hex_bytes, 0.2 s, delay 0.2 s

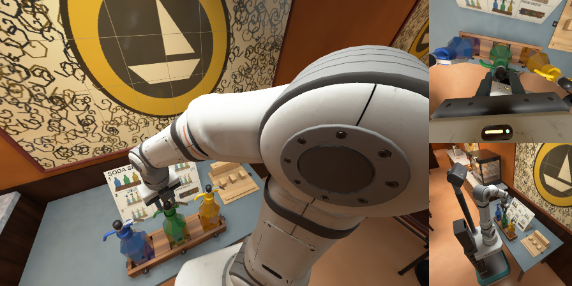R -162 499 274, -1 100 1, 77 0 64, 35. Base. Camera 1578, 0 65 76, 100 0 0

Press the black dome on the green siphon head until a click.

7FB809803800800800DF6800800800
